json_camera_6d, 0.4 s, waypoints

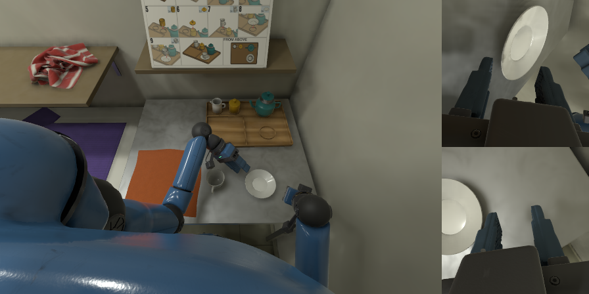R 266 171 655, 20 8 98, 92 34 -22, 36. L 85 89 743, 70 65 31, 53 -18 -83, 51. Base. Head 19 57. Camera 738, 0 -54 -84
{"right": {"position": [0.266, 0.171, 0.655], "rotation": [0.349, -0.937, 0.007, 0.916, 0.339, -0.216], "gripper": 0.036}, "left": {"position": [0.085, 0.089, 0.743], "rotation": [0.481, -0.742, 0.466, 0.531, -0.176, -0.829], "gripper": 0.051}, "base": [0.000, 0.000, 0.000], "head": [0.331, 1.000]}

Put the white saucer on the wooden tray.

{"right": {"position": [0.266, 0.171, 0.655], "rotation": [0.349, -0.937, 0.007, 0.916, 0.339, -0.216], "gripper": 0.036}, "left": {"position": [0.087, 0.092, 0.741], "rotation": [0.479, -0.736, 0.478, 0.529, -0.193, -0.827], "gripper": 0.051}, "base": [0.000, 0.000, 0.000], "head": [0.329, 1.000]}
